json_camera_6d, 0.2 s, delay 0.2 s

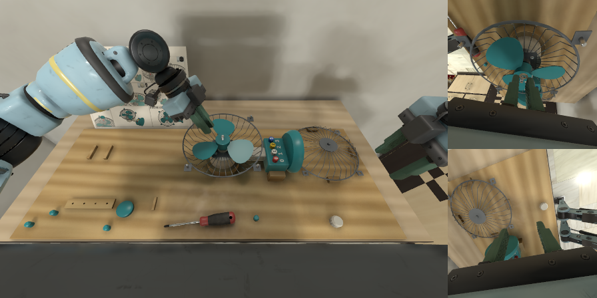R 350 25 334, -1 57 82, -7 82 -57, 52. L -45 -62 445, 48 62 62, 30 -78 55, 13. Base. Head 0 55. Camera 515, 0 -58 -82
{"right": {"position": [0.350, 0.025, 0.334], "rotation": [0.998, 0.061, -0.031, -0.068, 0.818, -0.571], "gripper": 0.052}, "left": {"position": [-0.045, -0.062, 0.445], "rotation": [-0.823, 0.083, 0.562, 0.298, -0.779, 0.551], "gripper": 0.013}, "base": [0.000, 0.000, 0.000], "head": [0.001, 0.954]}

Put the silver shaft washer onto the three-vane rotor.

{"right": {"position": [0.349, 0.025, 0.334], "rotation": [0.998, 0.061, -0.031, -0.068, 0.818, -0.571], "gripper": 0.052}, "left": {"position": [0.009, -0.053, 0.435], "rotation": [-0.821, 0.084, 0.564, 0.298, -0.780, 0.550], "gripper": 0.000}, "base": [0.000, 0.000, 0.000], "head": [0.001, 0.954]}
